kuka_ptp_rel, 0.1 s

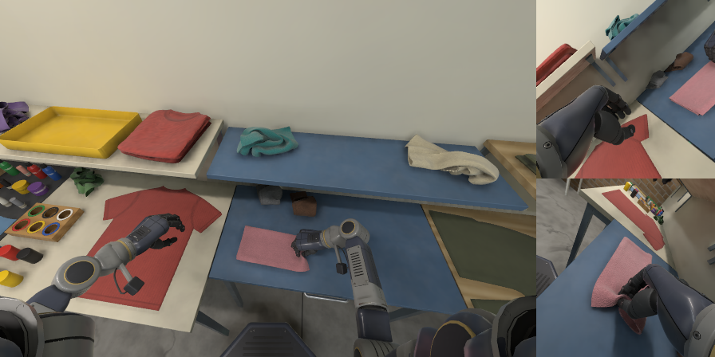R joints 30 6 -24 78 46 -82 -92, 398 -123 820, 2 10 -99, 19 98 11, 0, tips 15 38 124, 21 53 126, 4 52 124, -13 47 121, -28 49 110. L joints -63 -64 58 114 101 -22 -56, 388 281 1001, 38 -20 -91, -80 43 -42, 20, tips 15 -29 124, 21 -65 126, 4 -65 125, -13 -65 122, -28 -66 109. Torso joints 707. Base. Head 0 48. Camera 110 2 1566, 67 0 -74, 0 -100 0

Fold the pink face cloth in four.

R: PTP_REL {A1 -0.19, A2 0.03, A3 -0.09, A4 0.43, A5 -0.02, A6 -0.13, A7 0.53}
